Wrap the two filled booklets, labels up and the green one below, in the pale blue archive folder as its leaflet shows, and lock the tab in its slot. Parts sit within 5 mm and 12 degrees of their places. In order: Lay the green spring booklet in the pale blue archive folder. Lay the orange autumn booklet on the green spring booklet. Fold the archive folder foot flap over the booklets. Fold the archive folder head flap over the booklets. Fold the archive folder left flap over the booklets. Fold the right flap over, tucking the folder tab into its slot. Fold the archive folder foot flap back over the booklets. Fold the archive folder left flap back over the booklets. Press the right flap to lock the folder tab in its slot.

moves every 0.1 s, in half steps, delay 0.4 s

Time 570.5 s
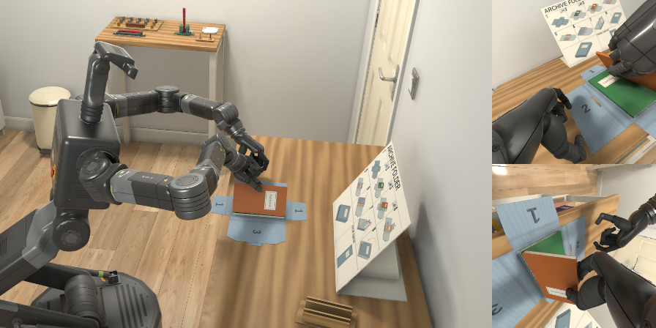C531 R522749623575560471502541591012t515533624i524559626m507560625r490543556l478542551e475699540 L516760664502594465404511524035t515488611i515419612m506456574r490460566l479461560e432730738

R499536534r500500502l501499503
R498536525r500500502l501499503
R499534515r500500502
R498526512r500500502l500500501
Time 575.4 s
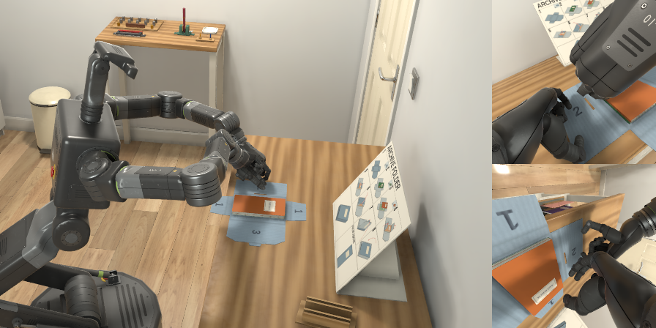C531 R524753633575560471502541591035t515522625i524573626m507571625r490541566l479539559e480698550 L518766657502594465403510523035t515488611i515419612m506456574r490460566l479461560e435733733

Rt500493498m501499491
Rm500500497
hold
hold
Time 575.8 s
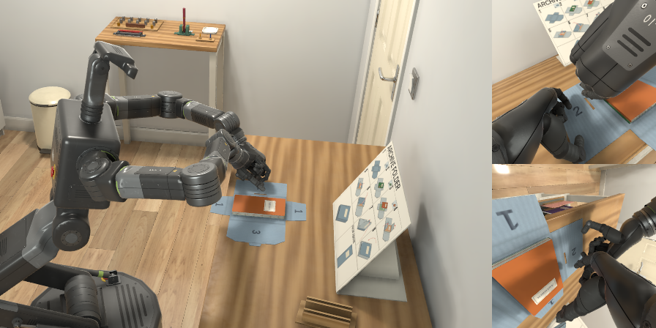C531 R524753633575560471502541591066t515492624i517602625m506543581r490541566l479539559e480698550 L518766657502594465403510523035t515488611i515419612m506456575r490460566l479461560e435733733

R498498499502504507500t500505501i500488502m500500499 L525502508499498510500
R496498499504510514500t500511501i500483499 L548504514496496518500
R499500497508516521500t500512501i500484496 L542510512497496516500
R499502497510520527500t500511499i500495499 L517514506
R499500497511524529500t500508498i500498498 L499516502
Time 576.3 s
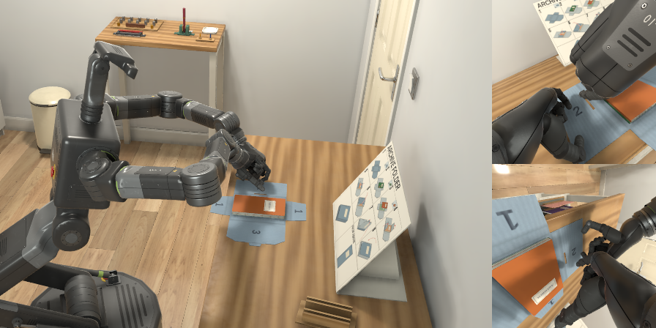C531 R524753633574560471502541591071t515488623i515605624m506543575r490541566l479539559e480698550 L518766657501594465403510523035t515488611i515419612m506456574r490460566l479461560e435733733

R496498499513524532500t500505496i500499498 L496512501
R497500497513524532500t500505500i500497500 L496508501
R499502496513524532500t500509502i500492500m500500498r500500498l500500499
R500504494511524531500t500501498i500500499m501500500r500499500l501500500e504504508 L498506499
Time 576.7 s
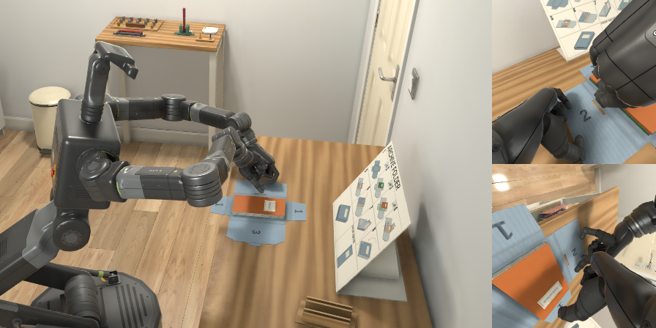C531 R524754632561572467507537593049t515502624i515588623m506543574r490541566l479539559e481699551 L524769659494593464402502521035t515488611i515419612m506456575r490460566l479461560e439733728

R499504496511524531500t500504499i500498501m500500499r500500499 Lt499500500
R499504496511524531500t501509498i501493501m500500497r500500498l500500498
R499506496513524532500t499497498i500503499m500500501r500500501l500500501 Lt499500501
R500510494513524532500t498494498r500500501
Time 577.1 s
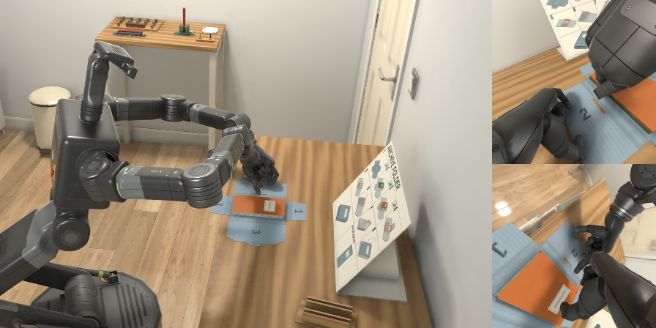C531 R523755631538586466515531594037t515510624i515582622m506543573r490540565l478539559e481700551 L524769659494593464402502521035t516488610i515419612m506456574r490460566l479461560e439733728

R500514494513524532500
R500522494510520528500
R500530494508516521500
R499532496504510512500
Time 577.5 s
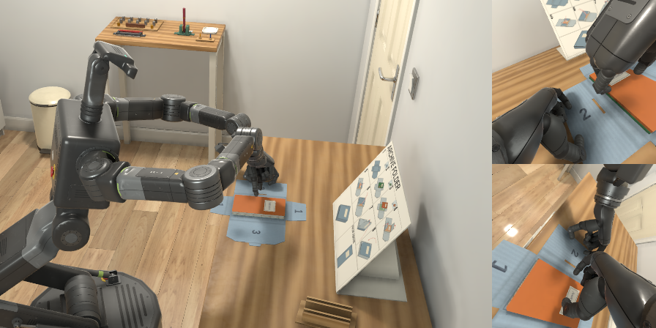C531 R522757631514594469524528593035t515513621i515582621m506543573r490540565l479539559e482701552 L524769659494593464402502521035t516488610i515419612m506456575r490460566l479461560e439733727

R499528497
R498516499t502500499
R497506501500500500500 Lt498500501
Rt501500500
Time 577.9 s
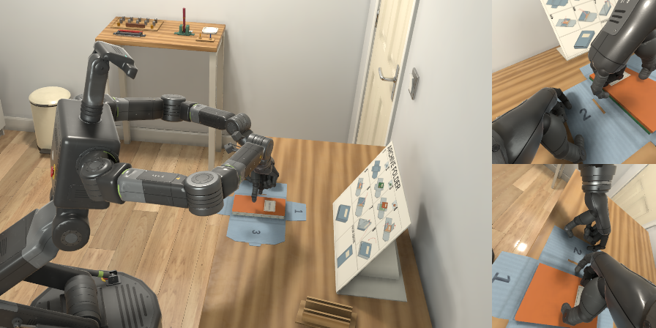C531 R521762630493596475531526591043t514507620i515587620m507543574r490540566l479539560e482706551 L524769659494593464402502521035t516488610i515419612m506456574r490460566l479461560e439733727

hold
hold
R497502495 Lt499500502
R497504491
R496504486i500501501
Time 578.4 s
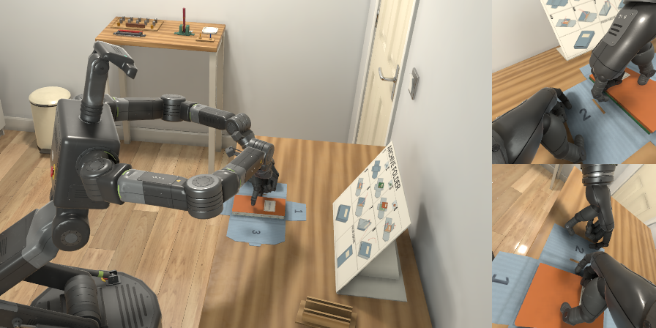C531 R521765630492597476532525591042t515507620i515586620m507543574r490540566l479539560e482708551 L524769659494593464402502521035t515488611i515419612m506456574r490460566l479461560e439733727

R498506487
R497506489 Lt498500501
hold
Ri500497501
Ri500496501
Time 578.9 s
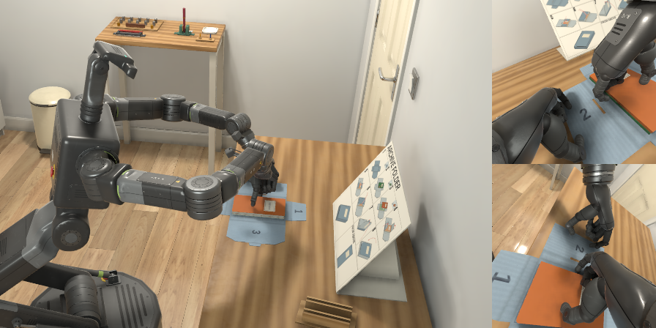C531 R521765628492597476532525592044t515507620i515589620m507543574r490540566l479539560e482708550 L524769659494593464402502521035t515487611i515419612m506456574r490460566l479461560e439733727

hold
Ri500495501
R497502495i500495500e501492504
Ri500495500 Lt498501500
hold
Ri500496500
R499500497
